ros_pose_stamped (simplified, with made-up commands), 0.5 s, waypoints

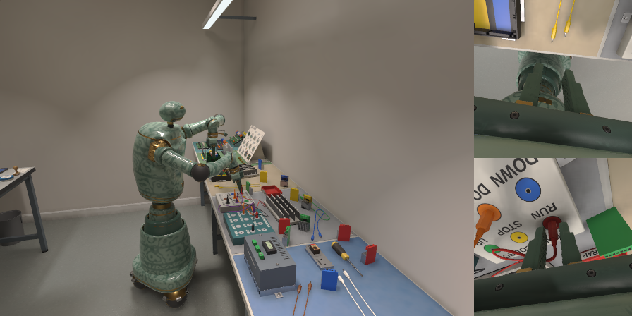R 552 -145 65, 31 0 -95, -1 100 0, 19. L 365 51 229, 1 0 -100, 15 -99 0, 27. Base. Camera 597 -1725 730, -4 96 -28, 100 4 -1
right_pose: {position: {x: 0.5515, y: -0.1455, z: 0.0649}, orientation: {x: -0.006, y: 0.988, z: 0.000, w: 0.155}}
right_gripper: {position: 0.0186}
left_pose: {position: {x: 0.3647, y: 0.0509, z: 0.2292}, orientation: {x: -0.997, y: -0.076, z: -0.003, w: 0.001}}
left_gripper: {position: 0.0274}
base: {forward: 0.0000, left: 0.0000, turn_left: 0.000}

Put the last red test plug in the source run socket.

right_pose: {position: {x: 0.5503, y: -0.1453, z: 0.0874}, orientation: {x: -0.007, y: 0.988, z: 0.000, w: 0.153}}
right_gripper: {position: 0.0270}
left_pose: {position: {x: 0.3640, y: 0.0504, z: 0.2109}, orientation: {x: -0.997, y: -0.076, z: -0.004, w: 0.001}}
base: {forward: 0.0000, left: -0.0001, turn_left: 0.000}
